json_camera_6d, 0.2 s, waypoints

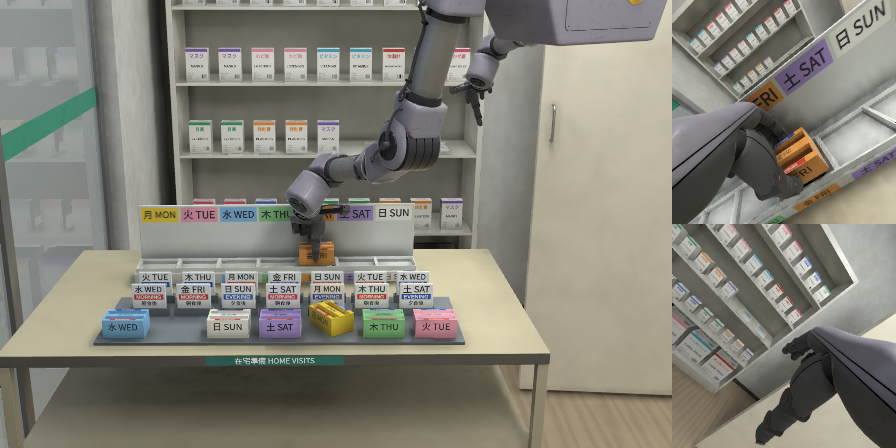R 402 -327 2375, 20 72 66, -7 -66 75, 96, tips 15 -12 123, 26 105 124, 5 106 125, -16 106 122, -40 102 103. L -47 56 1919, 1 88 48, 4 48 -88, 50, tips 15 -12 124, 23 -78 126, 5 -78 125, -12 -42 56, -28 -39 51. Base. Camera 700, 0 -95 -30
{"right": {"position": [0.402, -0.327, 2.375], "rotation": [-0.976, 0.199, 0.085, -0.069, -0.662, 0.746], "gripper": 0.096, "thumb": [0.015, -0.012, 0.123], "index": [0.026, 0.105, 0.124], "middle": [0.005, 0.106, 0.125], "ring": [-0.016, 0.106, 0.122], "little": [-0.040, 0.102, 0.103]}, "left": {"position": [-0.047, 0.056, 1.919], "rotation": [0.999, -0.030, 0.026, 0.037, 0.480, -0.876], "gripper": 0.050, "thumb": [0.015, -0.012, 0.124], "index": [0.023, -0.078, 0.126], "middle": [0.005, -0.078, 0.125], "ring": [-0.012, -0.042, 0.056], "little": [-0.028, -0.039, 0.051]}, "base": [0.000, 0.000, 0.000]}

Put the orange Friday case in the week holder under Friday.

{"right": {"position": [0.402, -0.328, 2.375], "rotation": [-0.976, 0.198, 0.085, -0.069, -0.662, 0.747], "gripper": 0.096, "thumb": [0.015, -0.012, 0.123], "index": [0.026, 0.105, 0.124], "middle": [0.005, 0.106, 0.125], "ring": [-0.016, 0.106, 0.122], "little": [-0.040, 0.102, 0.103]}, "left": {"position": [-0.048, 0.064, 1.922], "rotation": [0.999, -0.027, 0.025, 0.035, 0.482, -0.875], "gripper": 0.036, "thumb": [0.016, -0.025, 0.123], "index": [0.023, -0.072, 0.125], "middle": [0.005, -0.072, 0.124], "ring": [-0.012, -0.042, 0.056], "little": [-0.027, -0.040, 0.051]}, "base": [0.000, 0.000, 0.000]}
